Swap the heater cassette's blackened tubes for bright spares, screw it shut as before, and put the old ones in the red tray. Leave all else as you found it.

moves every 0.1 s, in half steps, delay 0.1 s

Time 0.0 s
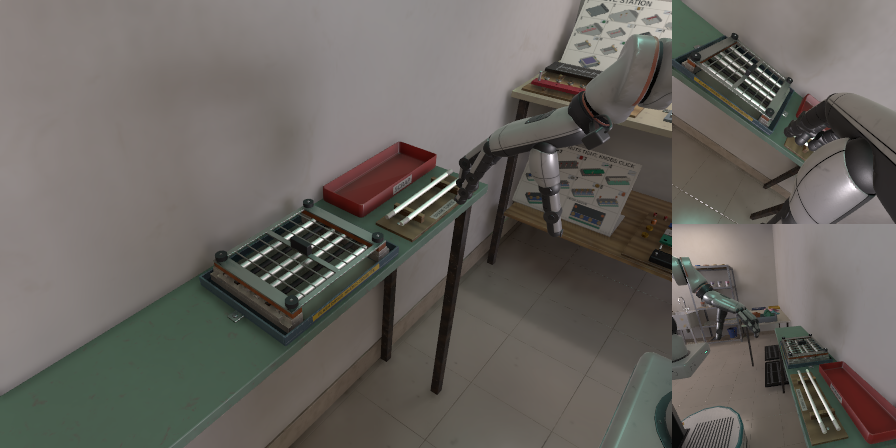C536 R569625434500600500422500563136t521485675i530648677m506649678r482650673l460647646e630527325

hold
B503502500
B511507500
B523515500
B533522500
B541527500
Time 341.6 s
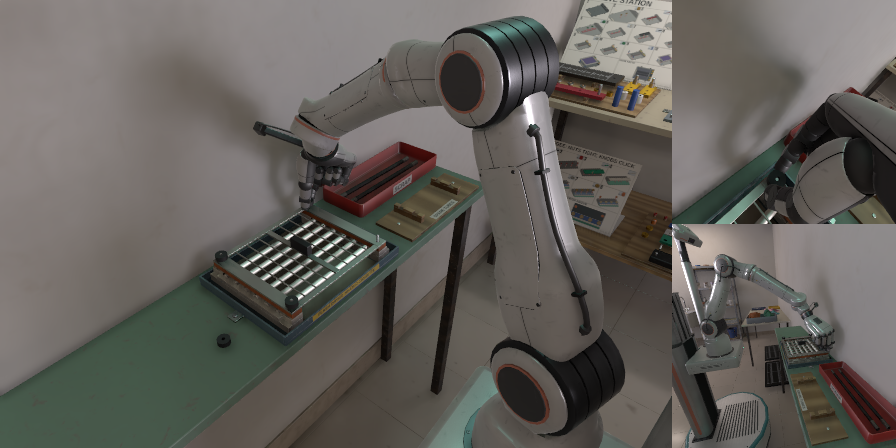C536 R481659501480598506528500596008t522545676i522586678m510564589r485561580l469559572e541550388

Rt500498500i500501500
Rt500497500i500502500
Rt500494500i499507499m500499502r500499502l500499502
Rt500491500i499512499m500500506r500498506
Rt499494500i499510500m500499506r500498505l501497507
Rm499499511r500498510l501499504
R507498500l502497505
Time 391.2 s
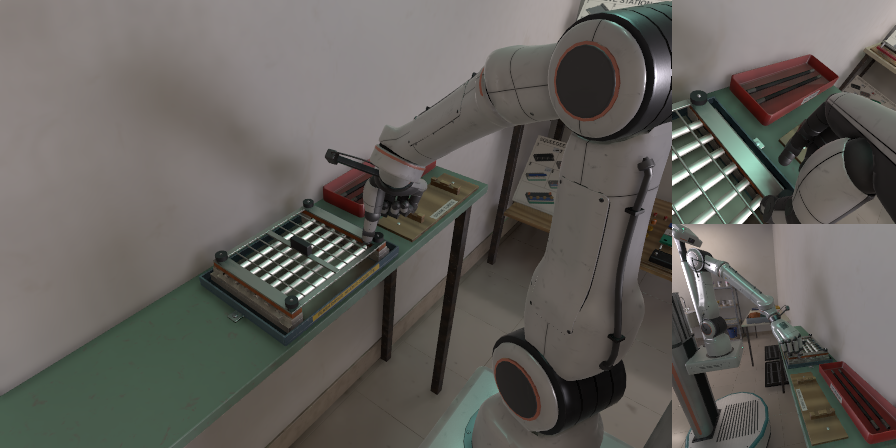C536 R515660473481598506528500596025t523534677i522598678m509562605r486557594l470555584e560540360

R549496476t499500500
R555498514t497498500
R527502525t497497500
R490502517t498500500
R465498512
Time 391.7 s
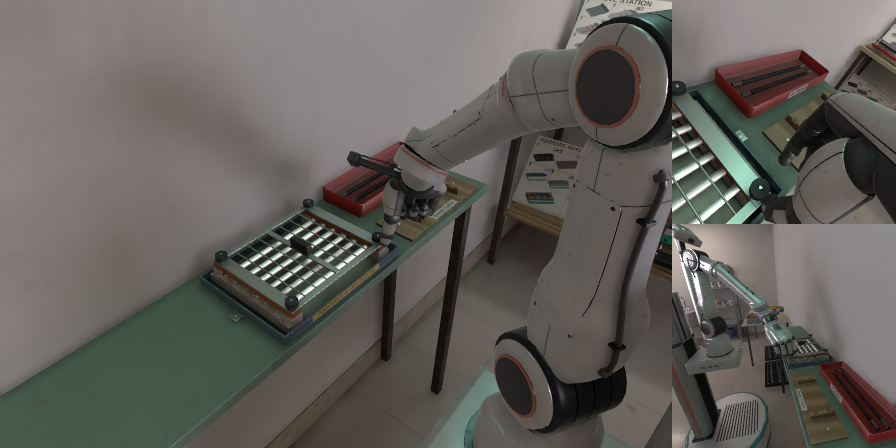C536 R524661472480598506528500596026t519533677i522598678m509562605r486557594l470555584e562540356

R457498514
R457500514t508506500
R465500508t510511499
R493500480t508512499
R522498455t503507499
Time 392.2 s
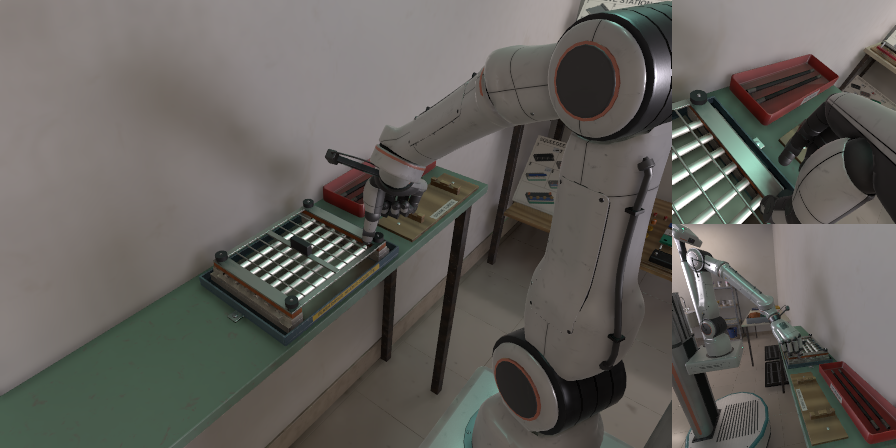C536 R515661473481598506528500596024t523535677i522598678m509562605r486557594l470555584e560540360

R549496476t499500500
R555498514t497497500
R527502525
R490502517t498500500
R467498513
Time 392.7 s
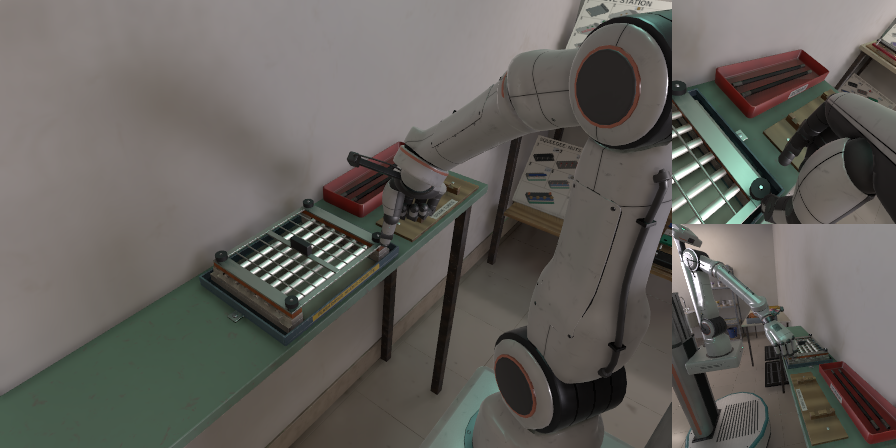C536 R524661472480598506528500596026t520533676i522598678m509562605r486557594l470555584e562540356

R457498514
R457500514t507506500
R467500509t509511499
R494500478t507512499
R522498455t503507499
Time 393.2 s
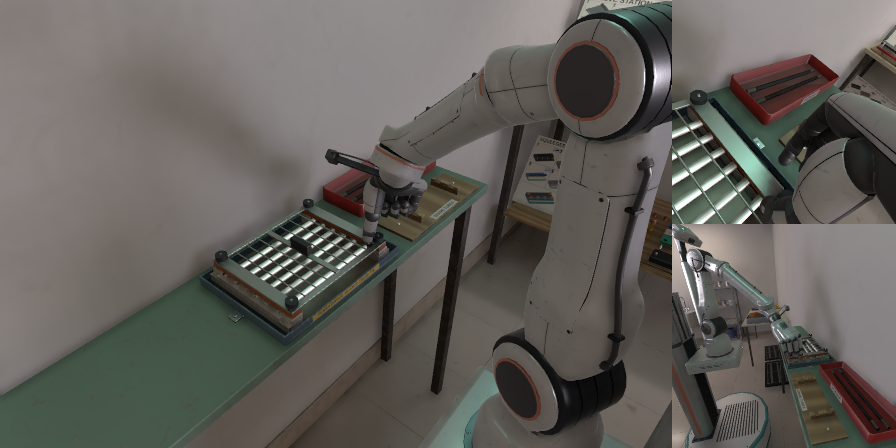C536 R515661473481598506528500596024t522534677i522598678m509562605r486557594l470555584e560540361

R546496476t499500500
R555500514t498497500
R527502525t498497500
R492500518t498500500
R467498513
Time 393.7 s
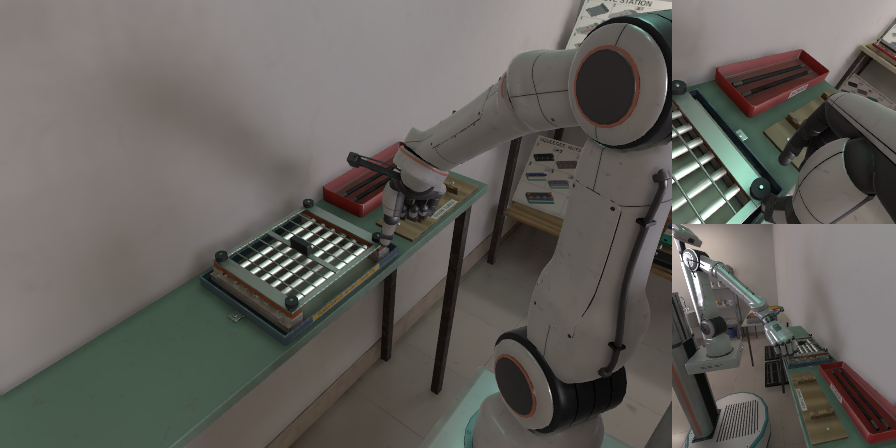C536 R524661472480598506528500596026t520533676i522598678m509562605r486557594l470555584e562540356

R457498514
R454500515t509505500
R465500508t513510500
R493502480t512513499
R518500453t504506499
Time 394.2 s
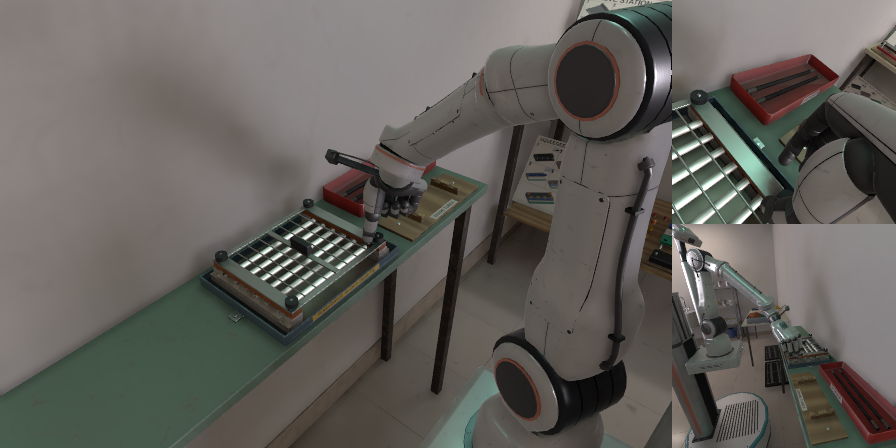C536 R515661473481598506528500596024t523534677i522598678m509562605r486557594l470555584e560540361

R520496458t498499500
hold
hold
hold
R529500514t499499500
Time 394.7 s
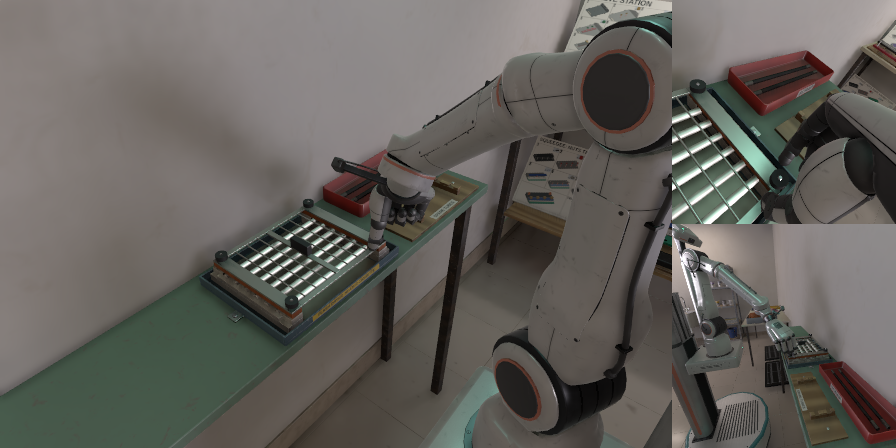C536 R518661467480598506529500596023t522535676i522598678m509562605r486557594l470555584e563540354

R550498529
R530498527
R493498517
R467498513
R457498514t504503500
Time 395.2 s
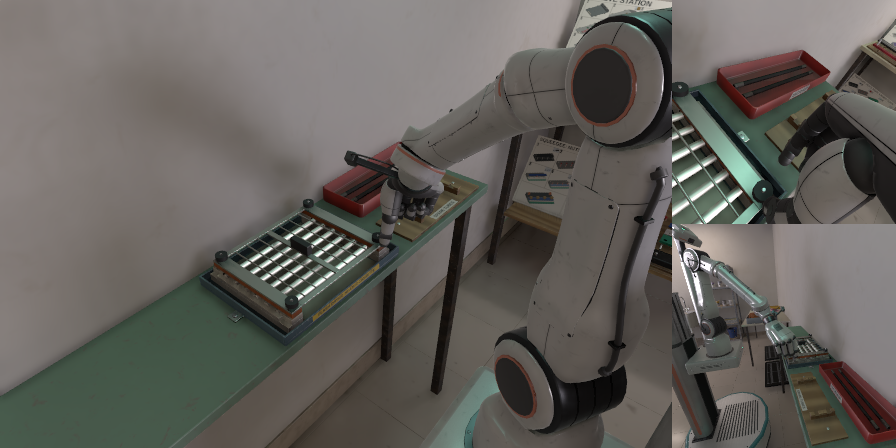C536 R523661472480598506528500596028t516531676i522598678m509562605r486557594l470555584e562540357

R455498513t508506500
R463498508t515509500
R487496483t522512501
R507496460t527513501
R509496466t528512500
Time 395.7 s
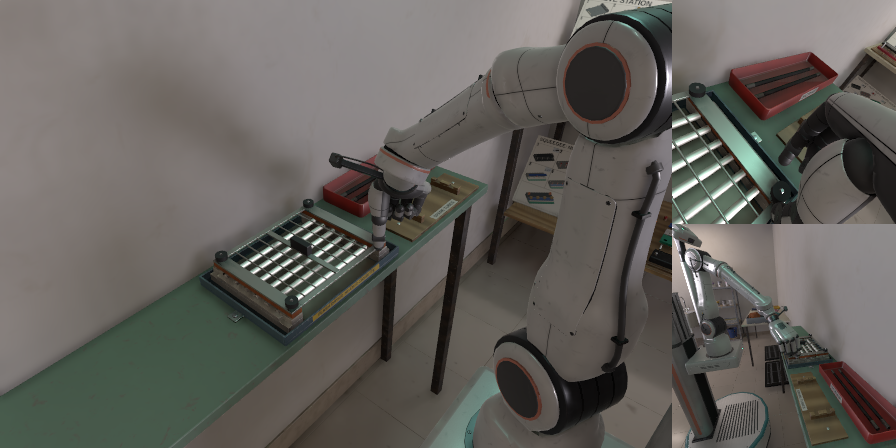C536 R518661470481598505527500596027t510532676i522598678m509562605r486557594l470555584e561540359

Rt521509499
Rt515505499
R498500499t494496500
Rt488493501
R501488498t489494501
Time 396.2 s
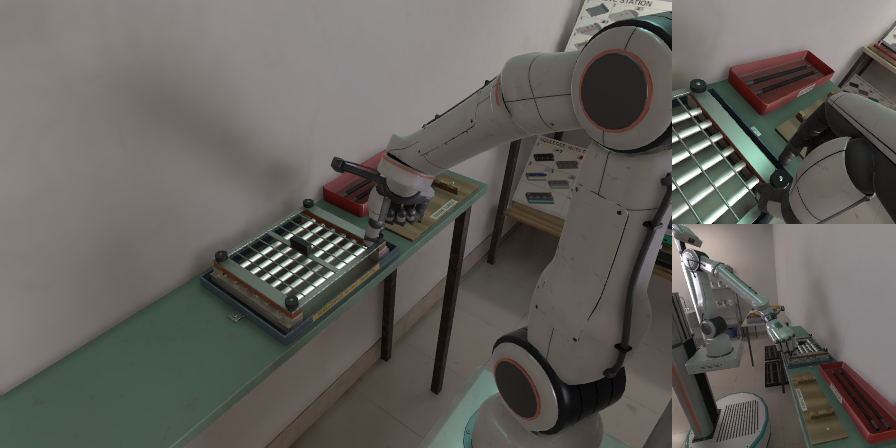C536 R518661467480598506528500596019t530539676i522598678m509562605r486557594l470555584e563540354

R500474500
R502456501t498499500
R503442499
R509434501
R515434502
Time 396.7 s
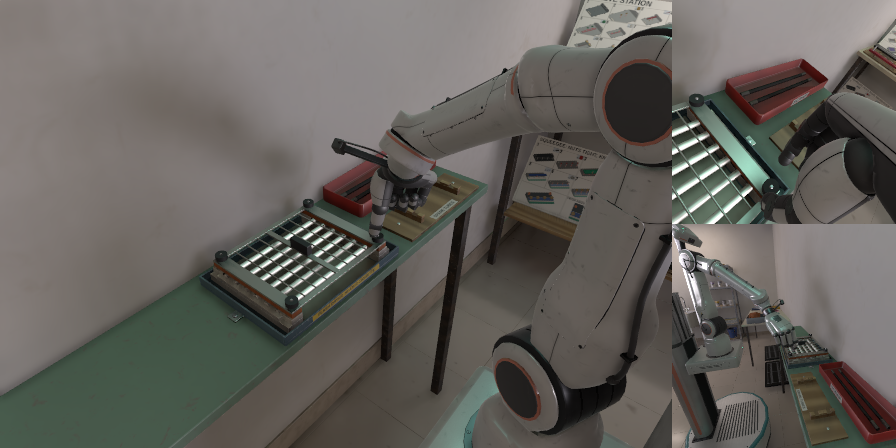C536 R519650467480598506529500596024t522535677i522598678m509562605r486557594l470555584e565540349

R521436503
R533442503
R551446504
R567450504t500496500i500503500
R574464504t500491500i500509500
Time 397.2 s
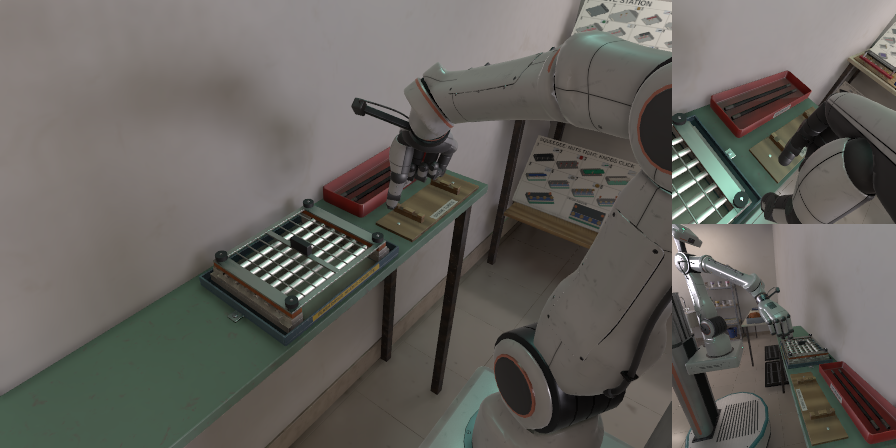C536 R528634468480598506529500596024t522535677i522598678m509562605r486557594l470555584e568541339

R574478504t500486500i500513500
R558492504
R536496502
R516500500
hold
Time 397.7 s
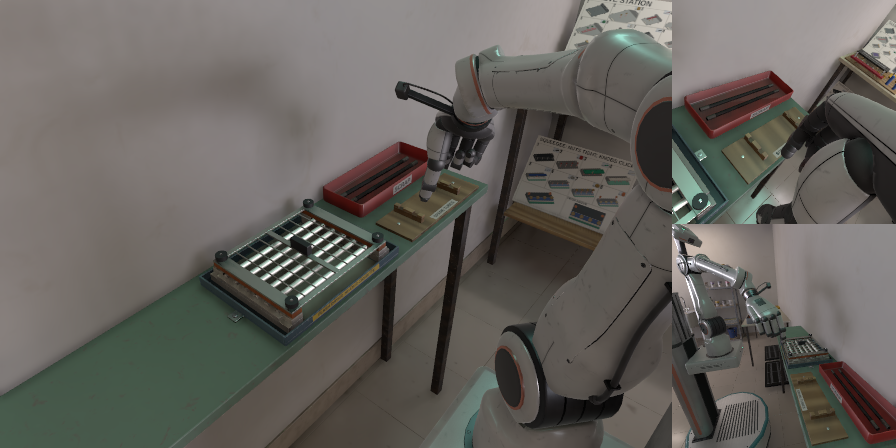C536 R543630469479598506528501596044t522521677i522611678m509562605r486557594l470555584e566542334

hold
R500500500
hold
hold
hold
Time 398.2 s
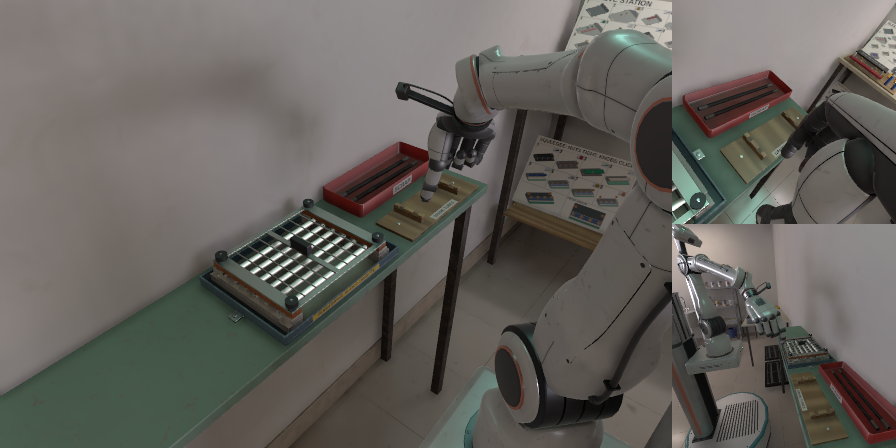C536 R543630469480598506528500596045t522521677i522612678m509562605r486557594l470555584e566542334

hold
hold
hold
hold
hold
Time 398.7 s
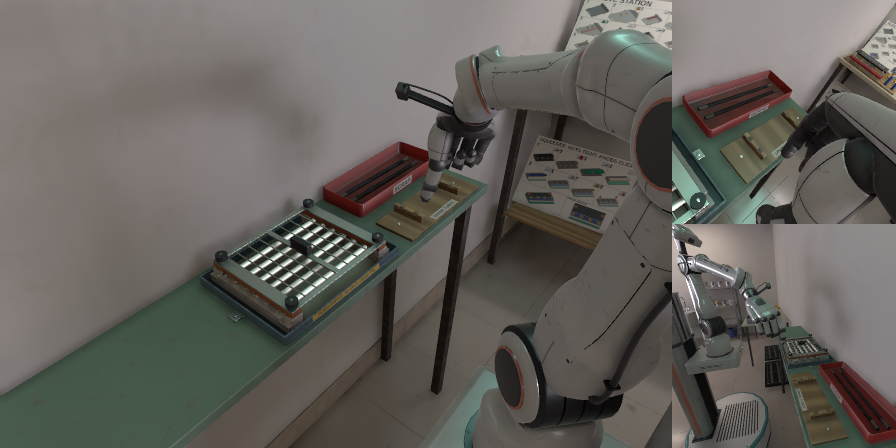C536 R543630469480598506528500596045t522521677i522612678m509562605r486557594l470555584e566542334

done
